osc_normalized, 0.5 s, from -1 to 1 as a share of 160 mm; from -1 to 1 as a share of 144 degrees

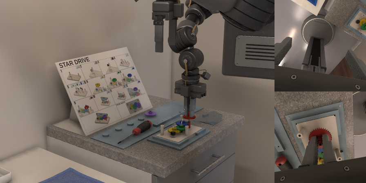R 323 -298 75, 0 0 -100, -96 29 0, 11. L 315 38 394, 0 0 -100, 0 -100 0, 110. Camera -27 1119 593, 35 -89 -29, -93 -37 0

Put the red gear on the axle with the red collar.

[-0.001, 0.004, -0.029, 0.000, 0.000, 0.000, 1.00, 0.000, 0.000, 0.000, 0.000, 0.000, 0.000, -1.00]
